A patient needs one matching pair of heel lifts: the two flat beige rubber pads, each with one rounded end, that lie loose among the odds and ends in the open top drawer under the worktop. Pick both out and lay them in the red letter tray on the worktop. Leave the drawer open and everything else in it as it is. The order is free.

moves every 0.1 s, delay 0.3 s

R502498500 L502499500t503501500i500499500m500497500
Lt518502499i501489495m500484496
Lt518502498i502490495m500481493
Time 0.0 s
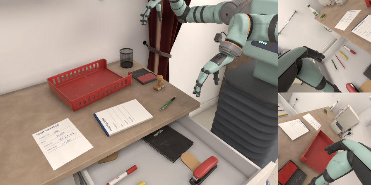C535 R519573500500600500418500442081t513490603i518589604m503590605e569579556 L557592385500600500582500558081t513510603i518411604m503411605e628534346

Lt518501498i502490495m500483493
L501498499t516500497i502489493m500488495
Lt515500497i501489493m500492497
Lt516499495m500494497
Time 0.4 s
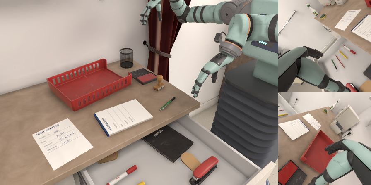C535 R519573500500600500418500442081t513490603i518589604m503590605e569579556 L557592385500600500582500558081t529512602i519403600m503394601e628534346

Lt517499493
Lt516498493
Lt513498494
Lt511497494
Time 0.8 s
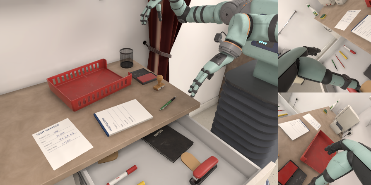C535 R519573500500600500418500442081t513490603i518589604m503590605e569579556 L557592385500600500582500558081t551512596i521391593m503383596e628534346

Lt512497493
Lt512497492
Lt511497492
Lt512496490
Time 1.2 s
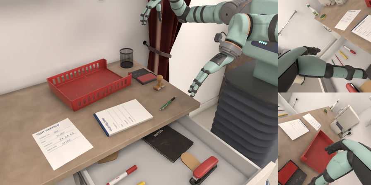C535 R519573500500600500418500442081t513490603i518589604m503590605e569579556 L557592385500600500582500558081t565509589i521391593m503383595e628534346

L502498500t512495488
L503497500t512495487
Lt510494487
Lt509495488
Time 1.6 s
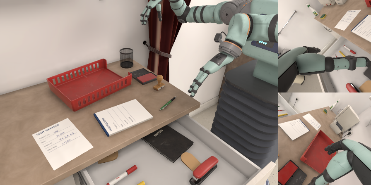C535 R519573500500600500418500442081t513490603i518589604m503590605e569579556 L557592385500600500582500558081t580505578i521391593m503383595e628534346

L502499499t508494488
Lt506495489
L502500499t506493486
L503504494500502501500t506493486
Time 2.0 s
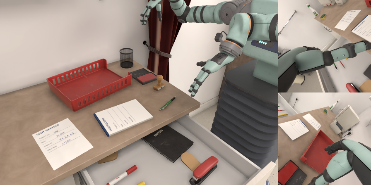C535 R519573500500600500418500442081t513490603i518589604m503590605e569579556 L558592385500600500582500558081t593498562i521391593m503383595e629533346

L504510487499504503500t504494488
L504515482499505504500t503494488
L504517480499507505500t502495491
L505517481498508505500
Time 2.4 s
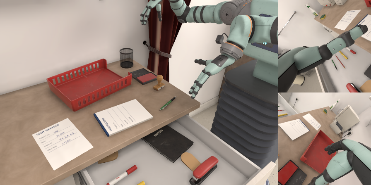C535 R519573500500600500418500442081t513490603i518589604m503590605e569579556 L558594383499600500583501556081t601490545i521391593m503383595e629534344

L505516482498508506500
L505516483498509506500
L504515483498509506500
L504514483499508506500
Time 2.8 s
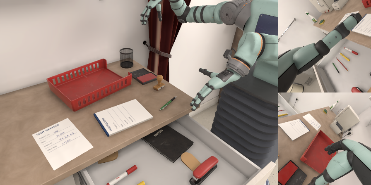C535 R519573500500600500418500442081t513490603i518589604m503590605e569579556 L559601375492600498588508547081t603484535i521391593m503383595e636542337

L504514483499508506500
L504515483498509506500
L504515483498509506500
L504514483499509506500
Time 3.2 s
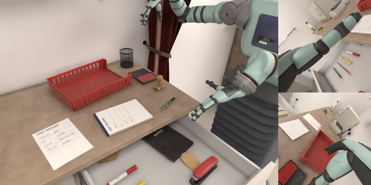C535 R519573500500600500418500442081t513490603i518589604m503590605e569579556 L560609367482598497593518533081t604484534i520391593m503383595e647553329

L504513483499509506500
L504514484498508506500
L504514484498508506500
L504514484499507506500
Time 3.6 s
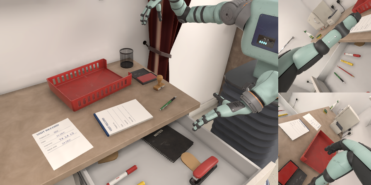C535 R519573500500600500418500442081t513490603i518589604m503590605e569579556 L561615360474596498594526521081t604484534i520391593m503383595e653558327

L504514483499507505500
L504515482499507504500
L504515483499506504500
L504514484499505504500
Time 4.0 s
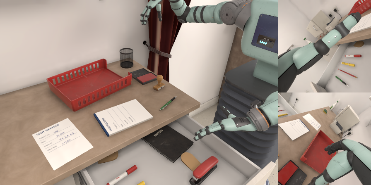C535 R519573500500600500418500442081t513490603i518589604m503590605e569579556 L562622353465594499593535509081t604484534i520391593m503383595e661564325

L503512486499504503500
L502507492
hold
R501499500
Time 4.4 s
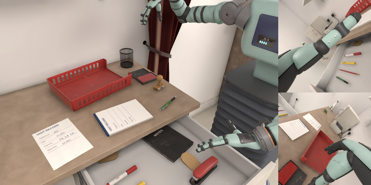C535 R519573500500600500418500442081t513490603i518589604m503590605e569579556 L563630345460592500592540499081t604484534i520391593m503383595e667570324

hold
hold
hold
hold
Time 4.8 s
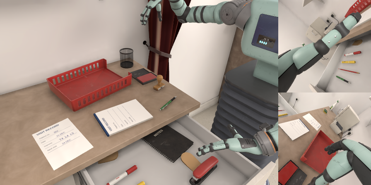C535 R519573500500600500418500442081t513490603i518589604m503590605e569579556 L563630345460592500592540499081t604484534i520391593m503383595e667571324

L501498500
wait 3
R501499498
R500503495498501499500
R498507490496502497500
R496512485495503494500e493508492
R494517478494504493500e490511488
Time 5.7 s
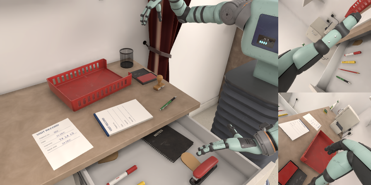C535 R519573499500600499418500442081t513490603i518589604m503590605e569579556 L563630345460592500592540499081t604484534i520391593m503383595e667571324

R493521471493504492500e488514484
R494525464492504490500e486516481
R496528456491505489500e484517476
R498530447491505488500e482518472
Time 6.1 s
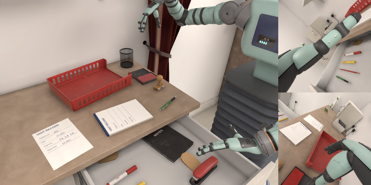C535 R516581489511599490415504447081t513490603i518589604m503590605e565584551 L563630345460592500592540499081t604484534i520391593m503383595e667571324

R502531439492504487500e480516467 L501498500
R507532432493503487500e480515463
R513532425495503488500e479513458
R521532420497502490500e479510454
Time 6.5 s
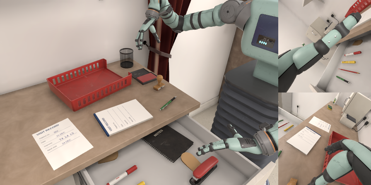C535 R515593470526594479414513451081t513490603i518589604m503590605e560589543 L563630345460592500592540499081t604484534i520391593m503383595e667571324

R529531419498500491500e480507451
R537530420499499493500e482502449
R544530423501499496500e484497447
R549530429502498499500e486492445 L501498500500501501500
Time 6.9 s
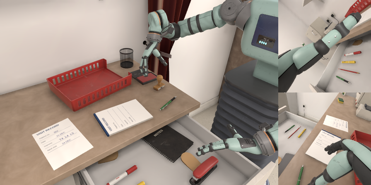C535 R524609432544586473416528453081t513490603i518589604m503590605e548594520 L563630345460592500592540499081t604484534i520391593m503383595e667571324

R551531438503496502500e488488446
R550532448504495505500e491484447
R546532459504495507500e495480449
R541532469504495510500e498476452
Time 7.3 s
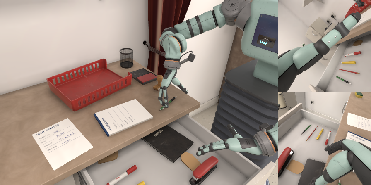C535 R542622404547585478419533452081t513490603i518589604m503590605e543592502 L563630344459591501591541499081t604484534i520391593m503383595e667571324

R533532479504494512500e500474455
R522530488503494513500e502474459
R512527495503494513500e504474464
R503523499503494513500e506474468
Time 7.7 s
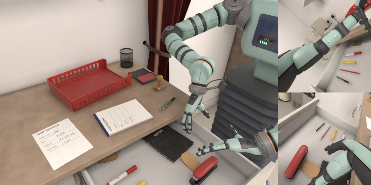C535 R560637388538592488419526447081t513490603i518589604m503590605e541584480 L563630344459591501591541499081t604484534i520391593m503383595e667571324

R496519503502494513500e508475471
R490515505502494513500e508477476
R487511506502495512500e508479479
R486507506502496510500e508482482
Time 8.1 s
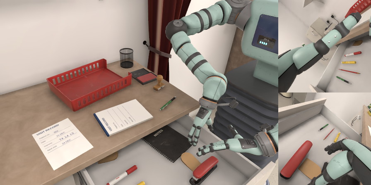C535 R564649386520598494420513441081t513490603i518589604m503590605e543572464 L563630344459591501591541499081t604484534i520391593m503383595e667571324

R486504505501497508500e507486486
R488501504501498506500e506489489
R492500503501498504500e504494493
R495499503e501497498
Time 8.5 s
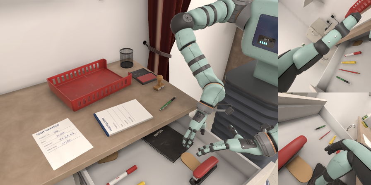C535 R557654387503600498424501435081t513490603i518589604m503590605e546563455 L563630344459591501591541499081t604484534i520391593m503383595e667571324

R499499502500500501500
hold
hold
hold
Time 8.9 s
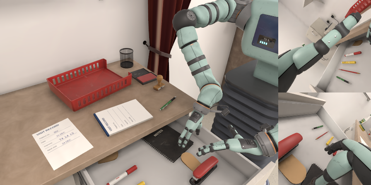C535 R554655388498600498425498434081t513490603i518589604m503590605e547559452 L563630344459591501591541499081t604484534i520391593m503383595e667571324

hold
R501498502
R501497503
hold
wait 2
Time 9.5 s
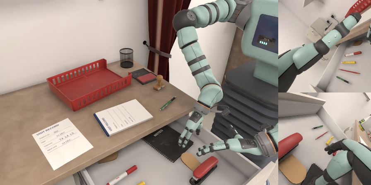C535 R554655388498600498425497434081t513490603i518589604m503590605e548559452 L563630344459591501591541499081t604484534i520391593m503383595e667571324

hold
R500498501 L501498502
Re499500500 Le497498499
Re498501500 Le497498498
Re497502500 L500497501e498500497
R500497501e497501501 Le499501497
Re496502501 Le498502497
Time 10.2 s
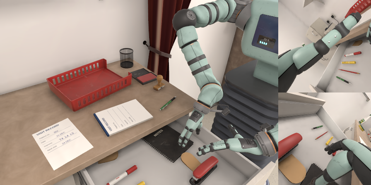C535 R554655389498600498425498434081t513490603i518589604m503590605e547559452 L563630345459591501591541499081t604484534i520391593m503383595e667570324

Re496502501 Le499502497
Re496503501 Le499503497
Re496502501 Le499502497
Re496503501 Le499503496
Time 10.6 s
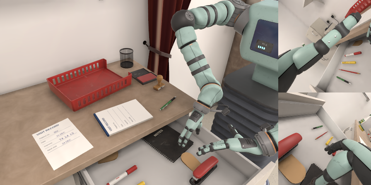C535 R554655389498600498425497434081t513490603i518589604m503590605e546560452 L563630344459591501591541499081t604484534i520391593m503383595e667571323

Re495503501 Le499503496
R500497501e495503501 Le499503496
Re495504502 L500497501e499503496
Re495504502 Le499504497
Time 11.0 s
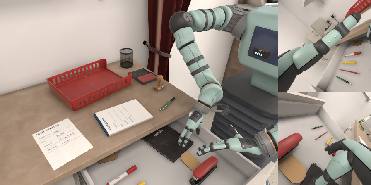C535 R554655389498600498425497434081t513490603i518589604m503590605e544561453 L563630344459591501591541499081t604484534i520391593m503383595e667572321

Re496504501 Le500504497
Re496504501 L501497502e499505497
Re495506502 Le499506497
Re495506502 Le500507497
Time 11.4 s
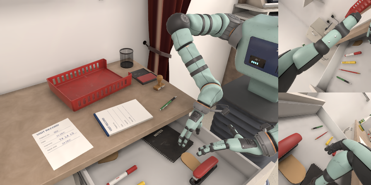C535 R554654389498600498425497434081t513490603i518589604m503590605e542563453 L563630344459591501591541499081t604484534i520391593m503383595e667574320

Re495506502 Le500507498
R501498501e496507503 Le499508497
Re496506502 Le499508498
Re497505501 Le500506498
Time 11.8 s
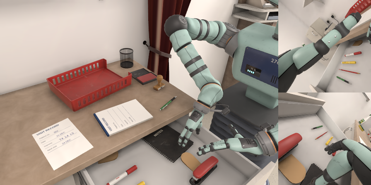C535 R554654389498600498425497434081t513490603i518589604m503590605e539566454 L563630344459591501591541499081t604484534i520391593m503383595e668577318

Re499503501 L501499502e499504499
Re499503501 Le498503500
Re497507502 Le498507499
Re496509503 Le500512498
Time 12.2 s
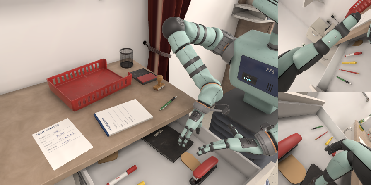C535 R554654388498600498425497434081t513490603i518589604m503590605e538567455 L563629344459591501591541499081t604484534i520391593m503383595e669579318

Re497507504 Le501511499
R501498501e496509504 Le500513499
Re496510504 L501498502e500515498
Re497509504 L501498502e500514498
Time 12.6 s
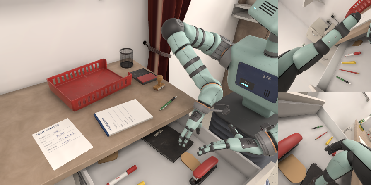C535 R554655389498600498425497434081t513490603i518589604m503590605e537569456 L563630344459591501591541499081t604484534i520391593m503383595e669583317

R501499501e497508503 Le499512498
R500500501e497508502 L500499501e498510498
Re498506502 L500499501e498508499
Le497508499
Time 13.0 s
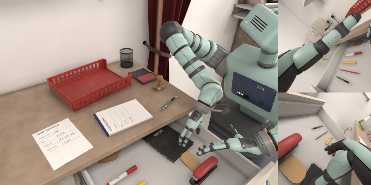C535 R554654389498600498425497434081t513490603i518589604m503590605e536572458 L563630344459591501591541498081t604484534i520391593m503383595e670588317

R500500501 L500500501
R500500501
Re498505500 Le497503499
hold
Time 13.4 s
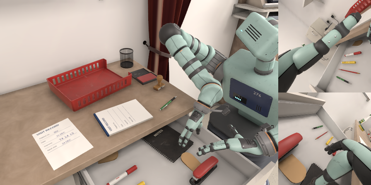C535 R554655389498600498425497434081t513490603i518589604m503590605e536574459 L563630344459591501591541499081t604484534i520391593m503383595e671592316

hold
hold
hold
R501507501t500502501i500498501m500498500
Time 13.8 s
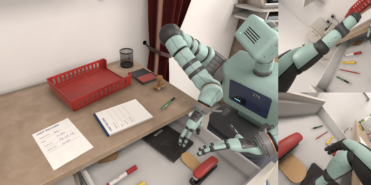C535 R554655389498600498425497434081t513490603i518589604m503590605e535575459 L563630344459591501591541499081t604484534i520391593m503383595e671593316

R500517500t500504501i500497501
R500528500t500517504i500489503m500494501 L500500501
R500536501t500503501i500498501m500499500
R500540501t500498500m500499500
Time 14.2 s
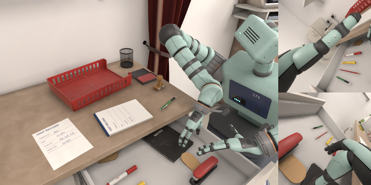C535 R554657389498600498425497434081t513491604i518588605m503589605e535577457 L563630344459591501591541499081t604484534i520391593m503383595e671593316

R500539501
R501531501t500496499
R501522502
R500514502
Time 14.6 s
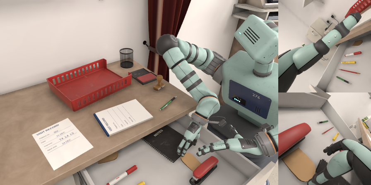C535 R554671388498600499425498434076t513497605i518584606m503586606e532585451 L563630344459591501591541499081t604484534i520391593m503383595e671593316

R500508501
R501503501
hold
R500502501
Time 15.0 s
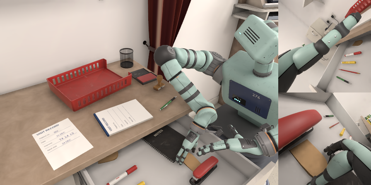C535 R554682388498600499425498434080t512493604i518585606m503586605e531594447 L563630344459591501591541499081t604484534i520391593m503383595e671593316

Rm501499500
Rt501503500i500499500m501497500
Rt501509500i500493500m500492500
Rt501513501i500489500m500487501
Rt501515501i500490500m500487501
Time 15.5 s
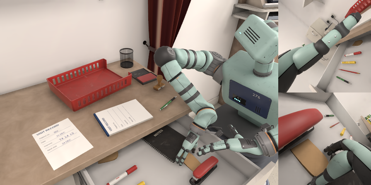C535 R554682388498600498425497434081t512492604i518585606m503586605e530594447 L563630344459591501591541499081t604484534i520391593m503383595e671593316

Rt501515501i500490500m500487501
Rt500514501i500490500m500488500
Rt500514501i500490500m500488500
Rt500514500i500494499m500488499
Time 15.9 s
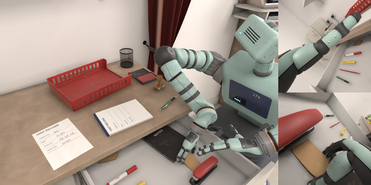C535 R554682388498600499425498434065t512498604i518574606m503577605e530594447 L563630344459591501591541499081t604484534i520391593m503383595e671593316

Rt501505501i500499500m500503500
Rt501507500i500498499m500507500
hold
Rt501509500i500496499m500501500
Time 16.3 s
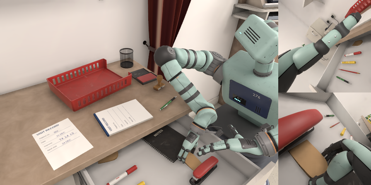C535 R554682388499600499425498434052t512501604i518568606m503564605e530594447 L563630344459591501591541499081t604484534i520391593m503383595e671593316

Rm500498500
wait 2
R500499501
R500495501
R500488501
